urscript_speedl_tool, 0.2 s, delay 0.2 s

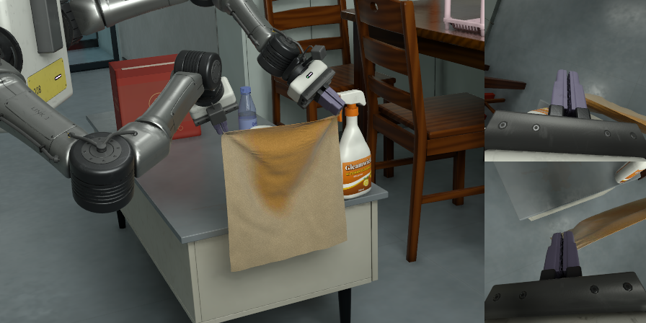R -76 428 1484, 16 79 59, 94 -30 15, 2. L 178 430 1566, 69 62 -37, -71 48 -51, 2. Base. Camera 714, -2 33 94, 100 7 0

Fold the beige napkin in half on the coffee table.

speedl(in_tool([0.054, -0.059, 0.148, 0.00, 0.00, 0.00]), a=5) # right
rq_move(243) # right
speedl(in_tool([-0.170, 0.024, -0.015, 0.00, 0.00, 0.00]), a=5) # left
rq_move(243) # left
set_base([0.000, 0.000, 0.00])
